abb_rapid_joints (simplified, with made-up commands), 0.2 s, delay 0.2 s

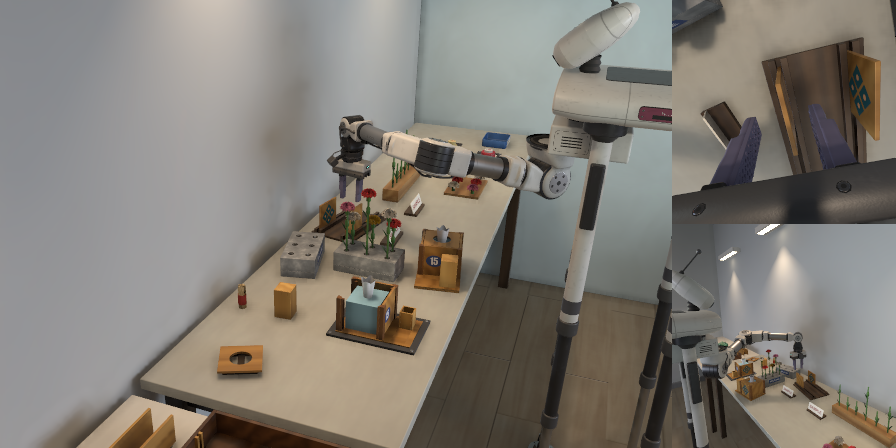R joints -45 105 94 85 76 87 -119, 813 17 948, 1 1 -100, 98 -19 1, 45. Torso joints 609. Base. Camera 136 1923 1742, 33 -86 -40, -93 -36 2
MoveAbsJ [-44.7,104.6,93.8,85.4,75.6,87.3,-119.0], v10, fine, tool0;
g_MoveTo 44.9;
Set_torso [609.1];
Set_base [0.0,0.0,0.0];

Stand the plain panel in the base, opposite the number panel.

MoveAbsJ [-43.7,102.1,96.6,87.7,78.1,84.0,-121.7], v150, fine, tool0;
g_MoveTo 23.9;
Set_base [0.1,0.0,0.0];
